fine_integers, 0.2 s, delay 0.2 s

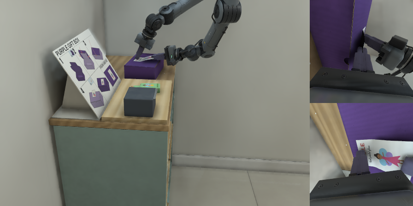R 540 89 90, 43 9 -90, -88 -17 -44, 0. L 447 71 94, 98 5 -21, 21 4 98, 0. Base. Camera -179 1496 542, 36 -83 -42, -92 -40 1
53962,8852,8969,-21349,17517,-4009,0,44704,7134,9353,13073,14198,11169,34,0,0,0

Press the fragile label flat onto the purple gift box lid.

53861,8809,8637,-21363,17530,-3989,10,44605,7162,9753,13121,14124,11113,1534,2,13,1
